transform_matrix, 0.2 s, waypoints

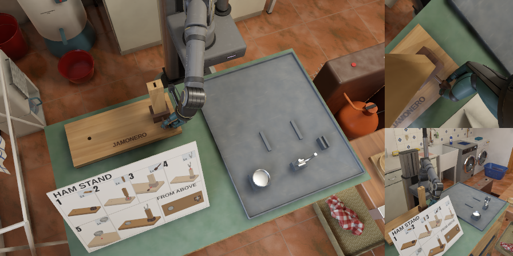R 460 -280 62, -3 -82 -57, -3 57 -82, 8, tips 13 25 104, 13 53 105, 6 37 53. Base. Camera 896 -355 1087, -36 14 -92, 34 94 1
matrix: -0.999 -0.026 -0.030 0.460 0.010 0.575 -0.818 -0.280 0.038 -0.818 -0.574 0.062; gripper: 0.008; thumb: 0.013 0.025 0.104; index: 0.013 0.053 0.105; middle: 0.006 0.037 0.053
base: 0.000 0.000 0.000

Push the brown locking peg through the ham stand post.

matrix: -0.999 -0.012 -0.034 0.447 0.021 0.574 -0.819 -0.281 0.029 -0.819 -0.573 0.062; gripper: 0.000; thumb: 0.014 0.037 0.101; index: 0.015 0.042 0.102
base: 0.000 -0.001 0.000
